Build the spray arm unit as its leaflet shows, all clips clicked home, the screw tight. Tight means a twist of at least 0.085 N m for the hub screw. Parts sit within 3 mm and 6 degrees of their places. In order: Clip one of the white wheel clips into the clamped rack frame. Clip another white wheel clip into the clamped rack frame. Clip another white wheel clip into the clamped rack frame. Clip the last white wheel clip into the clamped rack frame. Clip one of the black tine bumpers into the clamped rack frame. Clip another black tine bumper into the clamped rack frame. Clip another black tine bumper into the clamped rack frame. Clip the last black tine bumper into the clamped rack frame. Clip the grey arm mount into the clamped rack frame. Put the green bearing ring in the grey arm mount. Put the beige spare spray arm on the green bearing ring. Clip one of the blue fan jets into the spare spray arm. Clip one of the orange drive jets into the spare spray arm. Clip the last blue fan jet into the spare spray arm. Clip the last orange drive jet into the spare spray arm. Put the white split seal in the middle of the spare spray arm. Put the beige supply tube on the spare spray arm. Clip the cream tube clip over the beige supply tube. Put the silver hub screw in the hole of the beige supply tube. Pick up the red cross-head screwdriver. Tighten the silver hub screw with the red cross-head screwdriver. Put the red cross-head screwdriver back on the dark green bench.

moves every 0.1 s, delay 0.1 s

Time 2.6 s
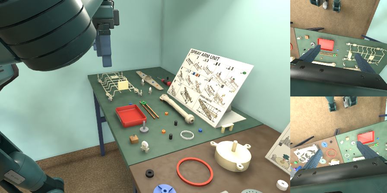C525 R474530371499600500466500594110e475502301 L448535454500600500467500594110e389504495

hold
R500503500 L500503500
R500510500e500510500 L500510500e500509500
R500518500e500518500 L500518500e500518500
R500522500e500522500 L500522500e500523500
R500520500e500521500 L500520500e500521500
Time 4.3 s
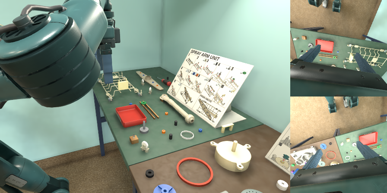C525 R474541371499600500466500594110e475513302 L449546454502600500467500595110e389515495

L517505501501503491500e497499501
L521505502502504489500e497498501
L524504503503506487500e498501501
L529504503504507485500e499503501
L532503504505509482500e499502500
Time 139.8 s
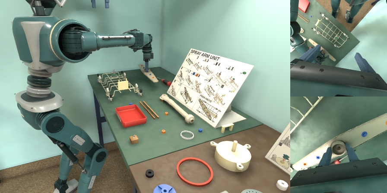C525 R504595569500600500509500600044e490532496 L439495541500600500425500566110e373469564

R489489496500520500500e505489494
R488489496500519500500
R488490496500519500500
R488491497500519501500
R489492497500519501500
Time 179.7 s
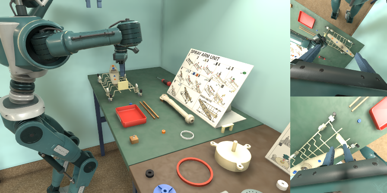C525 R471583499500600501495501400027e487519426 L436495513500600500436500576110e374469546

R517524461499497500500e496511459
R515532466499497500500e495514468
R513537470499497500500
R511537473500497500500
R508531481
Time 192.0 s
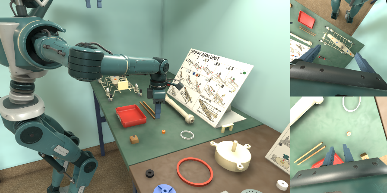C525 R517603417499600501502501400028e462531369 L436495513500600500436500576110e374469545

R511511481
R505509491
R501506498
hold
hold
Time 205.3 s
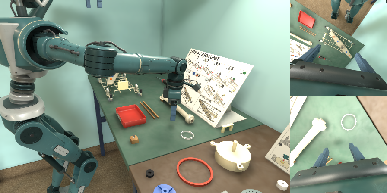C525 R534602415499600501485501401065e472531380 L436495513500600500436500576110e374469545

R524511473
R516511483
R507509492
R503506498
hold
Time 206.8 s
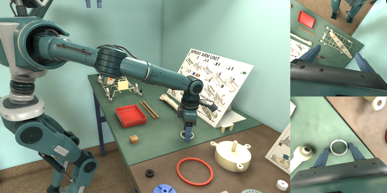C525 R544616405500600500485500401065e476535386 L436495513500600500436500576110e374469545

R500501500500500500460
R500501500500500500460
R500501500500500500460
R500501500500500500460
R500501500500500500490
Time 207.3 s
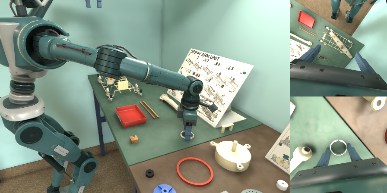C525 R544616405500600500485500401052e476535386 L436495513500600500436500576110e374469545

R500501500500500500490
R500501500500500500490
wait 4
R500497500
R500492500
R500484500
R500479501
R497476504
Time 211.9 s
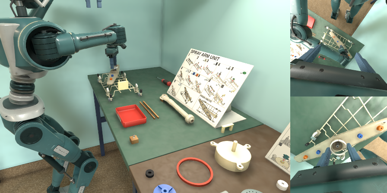C525 R449587552500600500485500401051e467526480 L436495513500600500436500576110e375470545

hold
hold
hold
R501501499500500502500
R501503500501500506500
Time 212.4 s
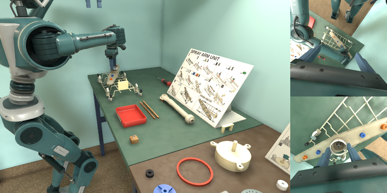C525 R449588552499600500485500401051e467527480 L436495513500600500436500576110e374470545

R501504500501500508500
R501505500501500509500
R501504500501500508500
R501505500
R500505500
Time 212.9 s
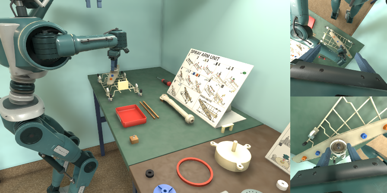C525 R449590552486599502485500401051e469531478 L436495513500600500436500576110e374470545

R498503500
R497501500500500498500
R498501500499500494500
R499502501499500491500
R500503500499500491500
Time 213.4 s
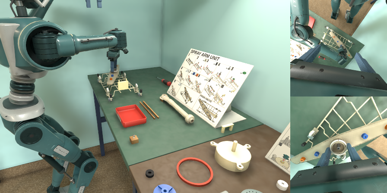C525 R449591552493600501485500401051e468530479 L436495513500600500436500576110e374470545

R501503500499500493500
R501504500
R500505500
R500506500
R500505500
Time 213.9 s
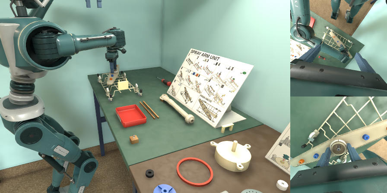C525 R449594552499600500485500401051e467530480 L436495513500600500436500576110e374470545

hold
hold
R500500500
hold
hold
hold
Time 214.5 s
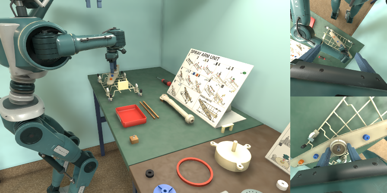C525 R449594553499600500485500401051e467530480 L436495513500600500436500576110e375470545

hold
hold
R500501500500500500514
R500501500500500500511
hold
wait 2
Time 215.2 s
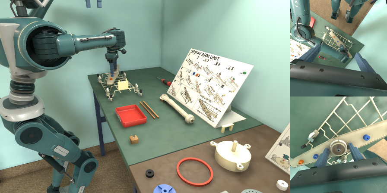C525 R449594552499600500485500401062e467530480 L436495513500600500436500576110e374470545

R500498500
R500496500
R500492500
R500488500500500500482
R502485499500499500500
R505486496500497500500
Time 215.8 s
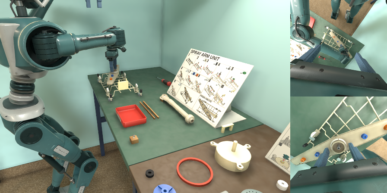C525 R449590552499600500485500401058e467529480 L436495513500600500436500576110e374470545

R510489491500493500500
R517493485500488499500
R522497481500484499500
R526500478500482500500
R527502477499481500500
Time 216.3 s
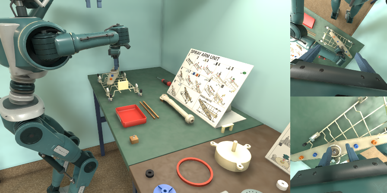C525 R457586546500600501505501400044e472526474 L436495513500600500436500576110e374470545

R526504477499481500500
R526505477499481500500
R526505477500482500500
R527505476500481500500
R527505476500481500500
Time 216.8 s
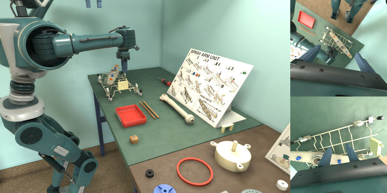C525 R472588532500600500542500409044e481527458 L436495513500600500436500576110e374470545

R526505477500481499500
R526505477499481499500
R526505477499481500500
R527505477499481500500
R527505477500481500500
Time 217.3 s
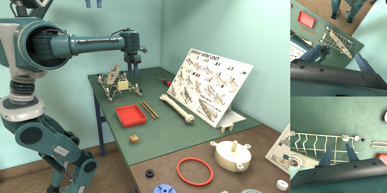C525 R484591521500600500568500426044e485528448 L436495513500600500436500576110e374470545

R526505476500481500500
R526505477500482500500
R526505477500482500500
R526505477500481499500
R527505477500481499500
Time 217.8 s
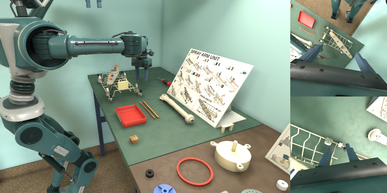C525 R499594507500600500590500457044e488530434 L436495513500600500436500576110e374470545

R527505477499481500500
R526505477499481500500
R526505477500481500500
R526505477500481500500
R527505476500481500500
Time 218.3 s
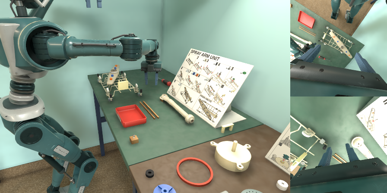C525 R512596496500600500599500487044e488531427 L436495513500600500436500576110e374470545

R526505476500481500500
R526505477500481500500
R526505477499481499500
R526505477499482499500
R524506479500483500500
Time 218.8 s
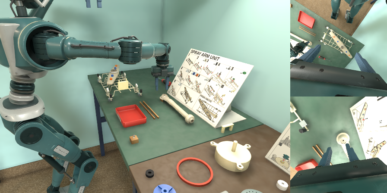C525 R527599482500600500597500524044e488533420 L436495513500600500436500576110e374470545

R519507484500486500500e500500498
R513508488500490500500
R507507494
R502506498
R500504500
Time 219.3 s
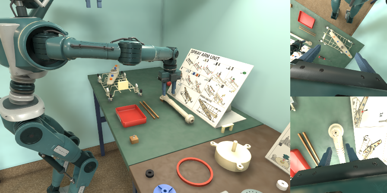C525 R533602477500600500592500538044e488534419 L436495513500600500436500576110e374470545

hold
hold
R500507500500499500500
R500514500
R500521500
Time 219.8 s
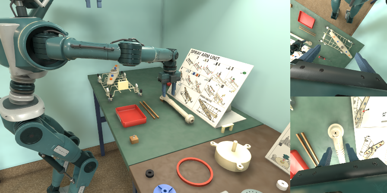C525 R533605477500600500592500539044e488535419 L436495513500600500436500576110e375470545

R501522500500499500500
R501518500
R500511500
hold
R500501500
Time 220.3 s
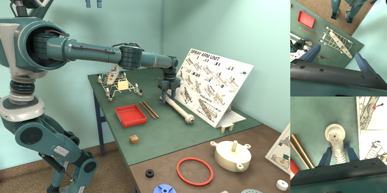C525 R533613477500600500592500540044e487539421 L436495513500600500436500576110e375470545

hold
R500500500500500499460
R500500500500500500460
R500499500500500500461
hold
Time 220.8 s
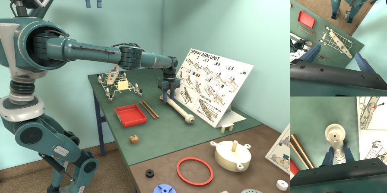C525 R533613477500600500592500540028e487539421 L436495513500600500436500576110e375470545

hold
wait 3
R501496500
R500492500
R500484500
R499478500
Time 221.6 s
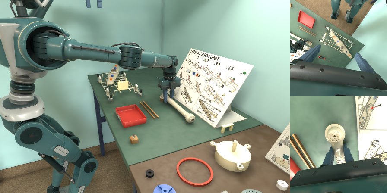C525 R533612477500600500592500540028e487538421 L436495513500600500436500576110e375470545

R496475503
R491476507
R481479515
R472481523
R464484529
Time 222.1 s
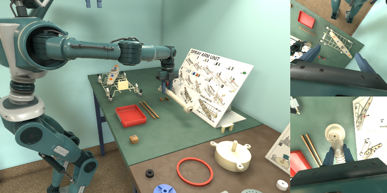C525 R529600480500600500592500540028e488533419 L436495513500600500436500576110e375470545

R460485532
R459486533e502492516
R458485534e501491521
R459486533e500490523
R459486533e499491523
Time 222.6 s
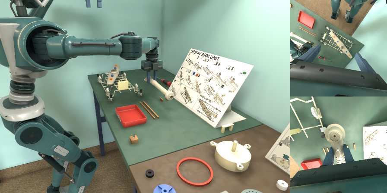C525 R507591499500600500592500540028e488528428 L436495513500600500436500576110e374469545

R459485533e498492526
R459485533e497495529
R458485533e495493532
R459487532e494494531
R458488533e492495533
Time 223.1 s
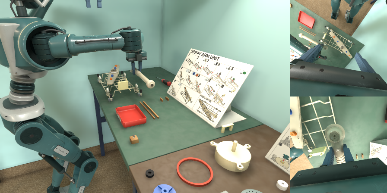C525 R487584514500600500592500540028e487525440 L436495513500600500436500576110e375470545

R458490533e489494537
R458495533
R458497534
R460501532
R462505529
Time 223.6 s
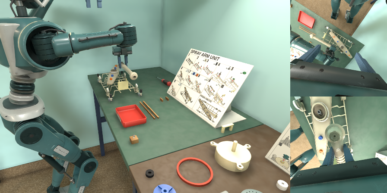C525 R465580532500600499592500540028e481523459 L436495513500600500436500576110e375470545

R472508521
R483509513
R493508506
R498506502
hold
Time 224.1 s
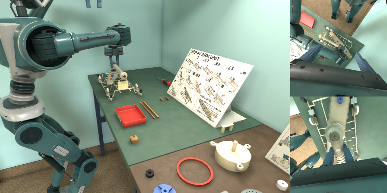C525 R453584542500600500592500540028e474525471 L436495513500600500436500576110e375470545

hold
hold
R500501500
R501503501498501501500
R502505501
R501505500
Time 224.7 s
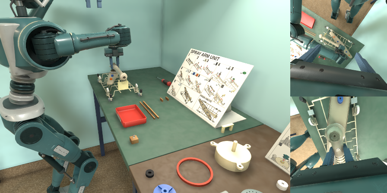C525 R453585542500600499592501539028e474526471 L436495513500600500436500576110e374470545

R501504500
R500504500
R500504500
R500505500
R500505500
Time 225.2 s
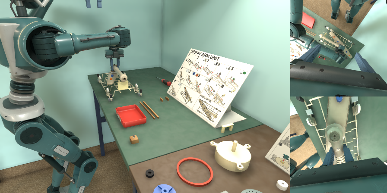C525 R453588542499600498592501539028e474527472 L436495513500600500436500576110e374470545

R500505500
R500504500
R500506500
R500506500
R500500500
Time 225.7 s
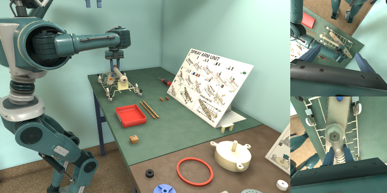C525 R453589542499600499592501539028e474528471 L436495513500600500436500576110e375469545

hold
hold
hold
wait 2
R501498500
R501496500
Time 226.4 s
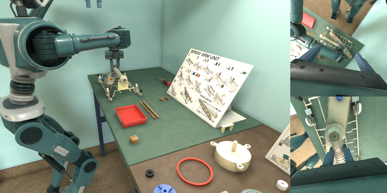C525 R453589542499600498592501539028e474528472 L436495513500600500436500576110e374470545

R501492500
R500490500499500499500
R500491500
R500493500
hold
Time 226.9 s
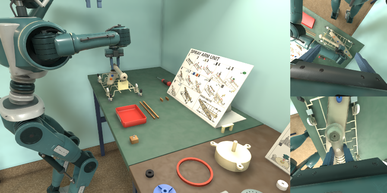C525 R453586542500600497592501539028e473526472 L436495513500600500436500576110e374470545

hold
R500500500
hold
R500500500500499500500
R499502500
R499504499501500500500
R499505499
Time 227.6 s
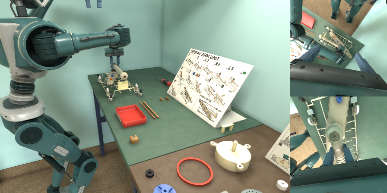C525 R453585542500600498592501540028e474526472 L436495513500600500436500576110e375470545

R500505500
R499505500
R500505500
R500505500
R500505500
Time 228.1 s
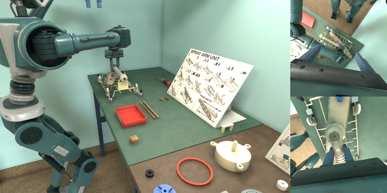C525 R453588542500600499592501540028e474528471 L436495513500600500436500576110e374470545

R500504500
R500504500
R500505500
R500505500
hold
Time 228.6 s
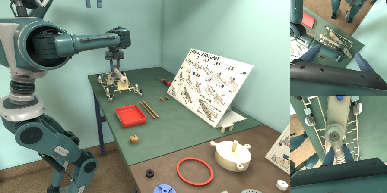C525 R453590542500600498592501540028e474529471 L436495513500600500436500576110e374470545

hold
hold
R500501499
R500501499500500500515
R500501499499500500511
hold
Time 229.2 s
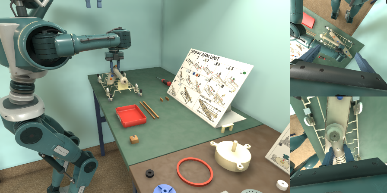C525 R453591542500600499592500540035e474529471 L436495513500600500436500576110e374470545

hold
R500497501
R500492501
R500485500
R500478500
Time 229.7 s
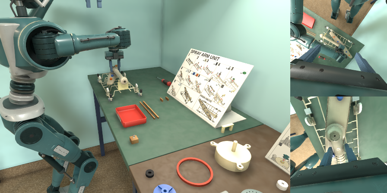C525 R453589542500600498592501540039e474528472 L436495513500600500436500576110e375470545

R500476500
R500480500
R500488500
R500495500
hold
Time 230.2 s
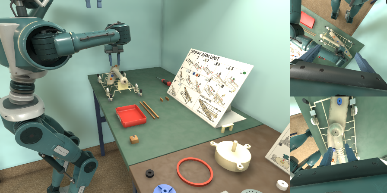C525 R453580542500600498592501540039e474523471 L436495513500600500436500576110e375470545

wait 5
B500499500
B501495500
R501500499 B503490500
B505484500
B506479500
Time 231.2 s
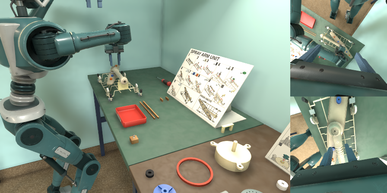C525 R455580540500600498592501540039e477523469 L438495512500600500436500576110e378470543

B507474500
B508471500
R500500500 B509467500
B509465500
B510463500
